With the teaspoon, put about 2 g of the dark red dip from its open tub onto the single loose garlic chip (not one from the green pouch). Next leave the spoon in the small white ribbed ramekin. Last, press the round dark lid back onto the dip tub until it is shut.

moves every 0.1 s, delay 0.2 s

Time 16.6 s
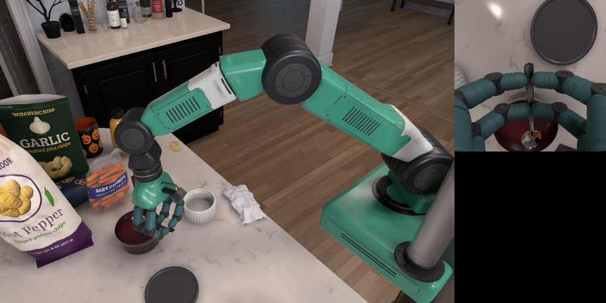C538 R462652375512598485444495417003t518490630i518509630m482508630r482492630e526561390

hold
hold
hold
hold
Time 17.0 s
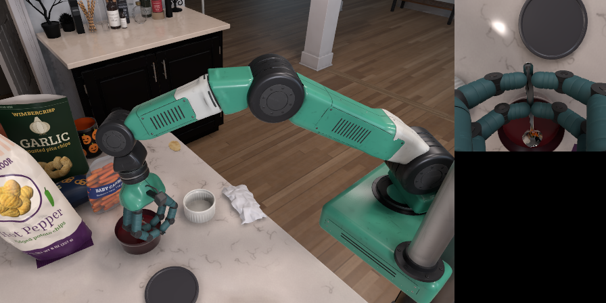C538 R459652374518597484433501426003t518490630i518509630m482508631r482492631e521571389

R498505503498500498500
R496511506496500496500
R493517508494500494500
R492520509494500494500
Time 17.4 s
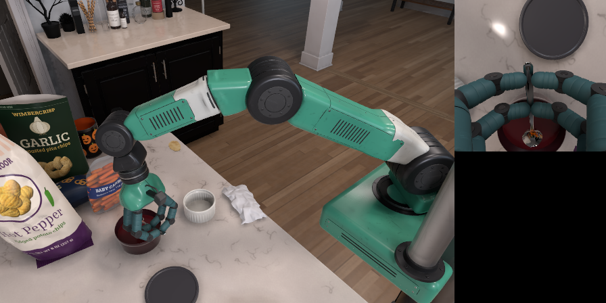C538 R459654375520596482433500426003t518490630i518509630m482508631r482492631e520572390

R492518509496500496500
R493513507
R495509505500501501500
R496508504501501502500
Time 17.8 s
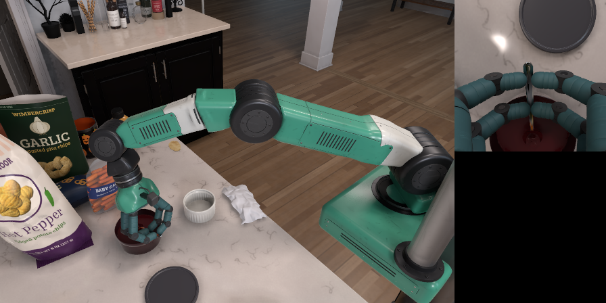C538 R456661378527593476433500426003t518490630i518509630m482508631r482492631e514585394

R497504503502500502500
R498502501503500503500
R501498499506500506500
R504494497509500509500
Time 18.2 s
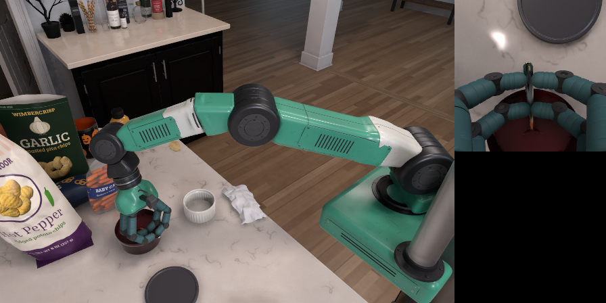C538 R454664380524594477432500426003t518490630i518509630m482508631r482492631e513588395

R505488496507500508500
R504485496504500504500
R503487497503500502500
R504491496504500504500
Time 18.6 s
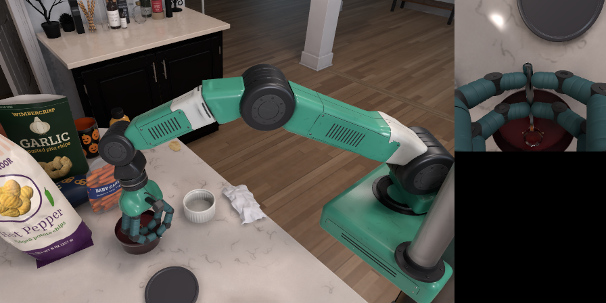C538 R455661379514598487432500426003t518489630i518509629m482508631r482492631e517576392

R506498495509500510500
R506506495514500515500t500502498i500496499
R505509495514500515500
R503508496511499512500
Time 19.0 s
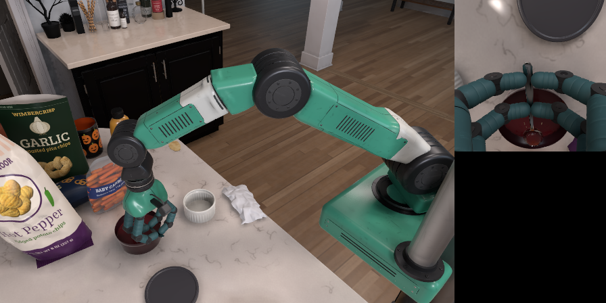C538 R457659378504600497432500427003t518489630i518509629m482508630r482492631e523567388

R502504498506499507500
hold
hold
hold
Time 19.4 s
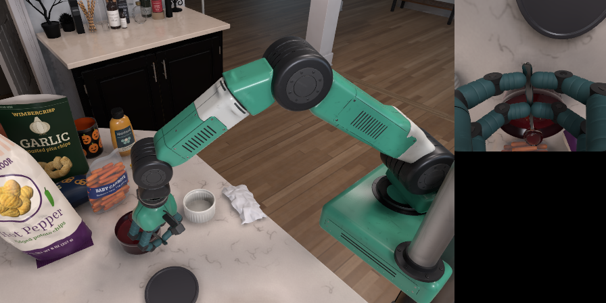C538 R458661376489599510433500426003t518489630i518509630m482508630r482492631e528560382

hold
hold
R501500504500502500500
R503501508500503500500
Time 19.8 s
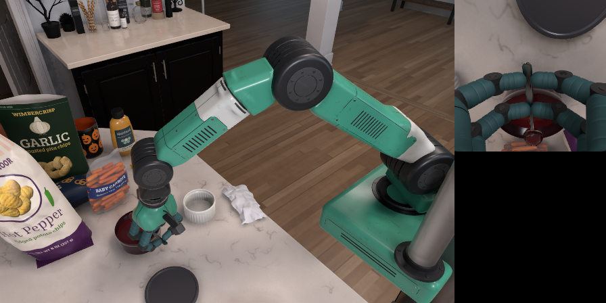C538 R458661377489599510433500426003t518489630i518509630m482508630r482492631e528560382

R506500514500505500500
R508500520500507500500
R509499527500509500500
R509500534501510500500
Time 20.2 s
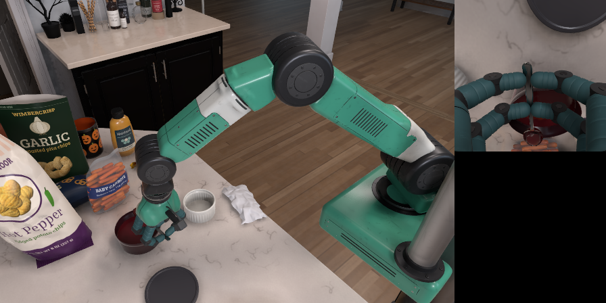C538 R460661381490599510428500430003t518489630i518509630m482508630r482492631e529559384

R507500537501511500500
R505500539500512500500
R502500540500512500500
R499499540500512500500
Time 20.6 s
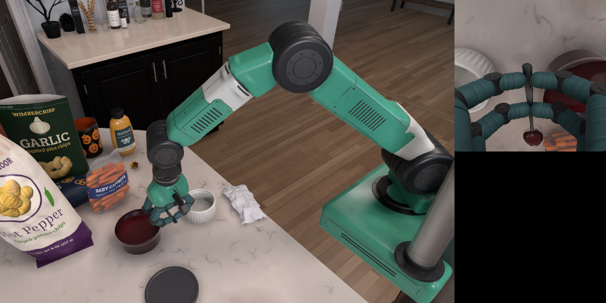C538 R463661396491599512418500442003t518489630i518509630m482508630r482492631e530556391

R497500539500512500500
R496500540501511500500
R495500540501511500500
R494500540500511500500
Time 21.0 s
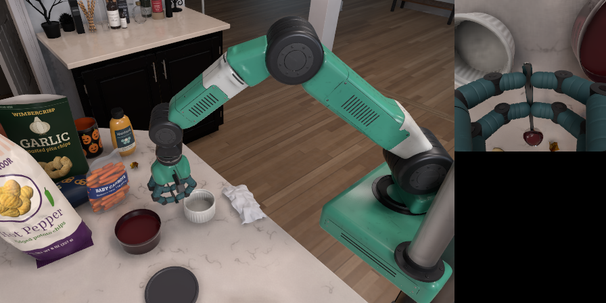C538 R463661413494599513409500458003t518489630i518509630m482508630r482492631e530557400

R493502538500510500500
R493503536500509500500
R493505534501509500500
R493506533501508500500
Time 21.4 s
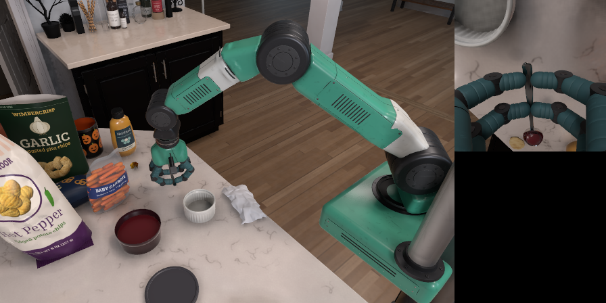C538 R460662429496599514404500471003t518489630i518509630m482508630r482492631e527561409

R492508531500508500500
R493509530500508500500
R493510529501507501500
R493510528501506501500
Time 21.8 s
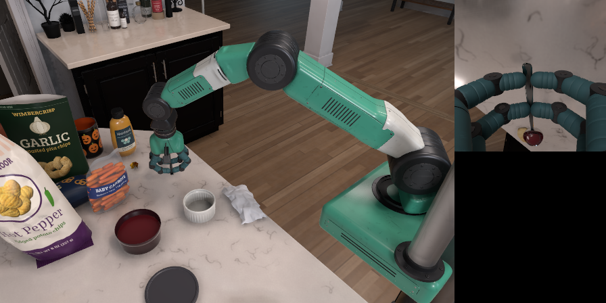C538 R457665445498599514401501485003t518489630i518509630m482508630r482492631e524569417

R494510527500506500500
R494510526500507500500
R494508522500506500500
R495506518501504500500
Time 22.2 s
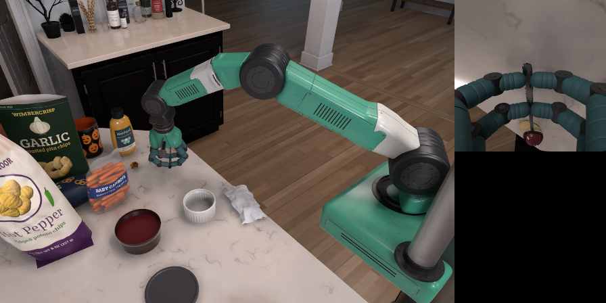C538 R454669457500599515400500495003t518489630i518509630m482508630r482492631e521578424

R497504512501503500500
R499503508
R499501504500501501500
hold
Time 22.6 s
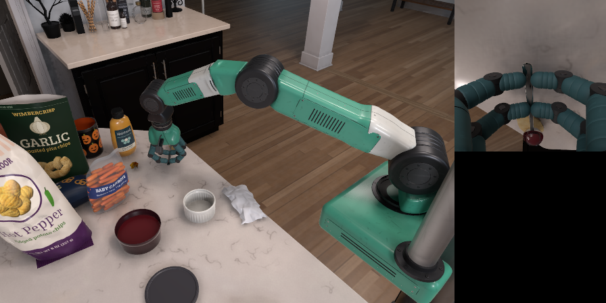C538 R452672464501599515400501502003t518489630i518509630m482508630r482492631e519586429

R500500500
hold
hold
R500498500497500502500
